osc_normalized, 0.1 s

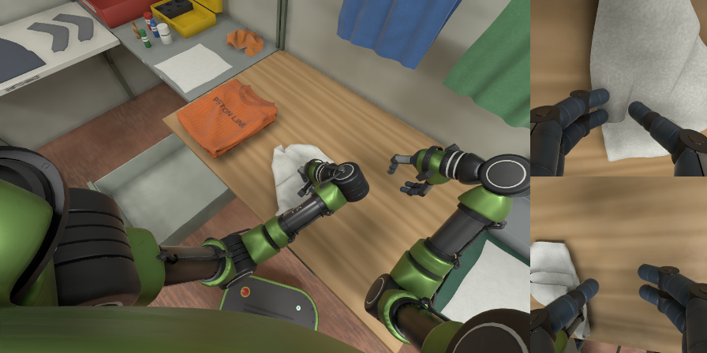R 500 -260 992, 21 17 -96, -51 -82 -26, 39, tips 0 -29 145, 12 27 146, -12 28 147. L 498 -32 856, 24 8 -97, 49 85 19, 19, tips 0 18 145, 12 -18 147, -12 -17 147. Base. Head 15 60. Camera 97 16 1557, 48 13 -87, 26 -97 0

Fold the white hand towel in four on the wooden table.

[0.000, 0.000, 0.000, 0.000, 0.000, 0.000, 0.38, 0.000, 0.000, 0.000, 0.000, 0.000, 0.000, 0.000, 0.000, 0.000, 0.012, 0.020, -0.003, -0.043, 0.006, -0.008, 0.60, 0.000, 0.009, 0.000, 0.000, -0.013, 0.000, 0.000, -0.012, -0.001, 0.000, 0.000, 0.000, 0.000, 0.000]
